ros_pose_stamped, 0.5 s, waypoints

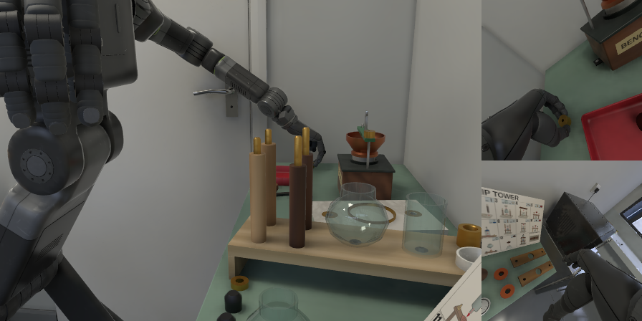R 287 -499 349, 0 0 -100, 50 -87 0, 96, tips 15 -12 123, 21 106 124, 4 106 125, -13 107 122, -28 104 102. L 455 495 27, 4 5 -100, -98 -19 -5, 16, tips 15 -32 124, 23 -63 125, 6 -64 125, -9 -40 58, -21 -40 53. Base. Camera 440 -759 377, -15 95 -26, 99 15 -3
right_pose: {position: {x: 0.2872, y: -0.4994, z: 0.3490}, orientation: {x: -0.966, y: -0.260, z: 0.001, w: 0.001}}
right_gripper: {position: 0.0960}
right_thumb: {thumb_x: 0.0150, thumb_y: -0.0120, thumb_z: 0.1231}
right_index: {index_x: 0.0211, index_y: 0.1056, index_z: 0.1242}
right_middle: {middle_x: 0.0040, middle_y: 0.1063, middle_z: 0.1253}
right_ring: {ring_x: -0.0125, ring_y: 0.1067, ring_z: 0.1216}
right_little: {little_x: -0.0281, little_y: 0.1044, little_z: 0.1022}
left_pose: {position: {x: 0.4552, y: 0.4950, z: 0.0272}, orientation: {x: -0.772, y: 0.635, z: -0.003, w: 0.031}}
left_gripper: {position: 0.0160}
left_thumb: {thumb_x: 0.0153, thumb_y: -0.0324, thumb_z: 0.1236}
left_index: {index_x: 0.0234, index_y: -0.0632, index_z: 0.1246}
left_middle: {middle_x: 0.0062, middle_y: -0.0635, middle_z: 0.1251}
left_ring: {ring_x: -0.0094, ring_y: -0.0401, ring_z: 0.0583}
left_little: {little_x: -0.0211, little_y: -0.0397, little_z: 0.0529}
base: {forward: 0.0000, left: 0.0000, turn_left: 0.000}

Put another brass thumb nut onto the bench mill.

right_pose: {position: {x: 0.2868, y: -0.4994, z: 0.3491}, orientation: {x: -0.966, y: -0.260, z: 0.001, w: 0.002}}
left_pose: {position: {x: 0.4896, y: 0.4547, z: 0.0906}, orientation: {x: -0.870, y: 0.492, z: 0.004, w: 0.031}}
left_gripper: {position: 0.0002}
left_thumb: {thumb_x: 0.0174, thumb_y: -0.0569, thumb_z: 0.1141}
left_index: {index_x: 0.0220, index_y: -0.0516, index_z: 0.1211}
left_middle: {middle_x: 0.0058, middle_y: -0.0513, middle_z: 0.1196}
left_ring: {ring_x: -0.0100, ring_y: -0.0410, ring_z: 0.0571}
left_little: {little_x: -0.0212, little_y: -0.0410, little_z: 0.0515}
